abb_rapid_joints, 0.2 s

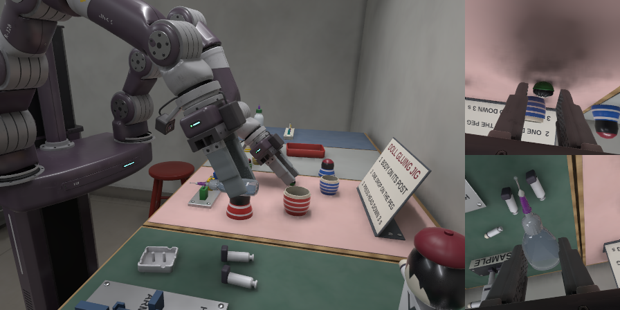R joints -5 31 -1 86 4 36 -7, 613 -134 144, 46 8 -88, -16 99 0, 38. L joints 4 29 13 111 0 -20 0, 584 227 25, 72 5 -69, -7 100 0, 35. Torso joints 553. Base. Camera 807 -525 324, -45 84 -30, 88 47 1
T_ROB_R: MoveAbsJ [-4.7,31.2,-1.4,86.1,3.8,36.4,-7.1], vmax, fine, tool0;
T_ROB_R: g_MoveTo 38.0;
T_ROB_L: MoveAbsJ [4.2,29.4,12.7,111.4,-0.1,-19.9,0.1], vmax, fine, tool0;
T_ROB_L: g_MoveTo 34.9;
Set_torso [552.5];
Set_base [0.0,0.0,0.0];

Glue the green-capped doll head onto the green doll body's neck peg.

T_ROB_R: g_MoveTo 36.8;
T_ROB_L: MoveAbsJ [4.3,30.3,13.0,110.7,-0.7,-20.6,0.7], vmax, fine, tool0;
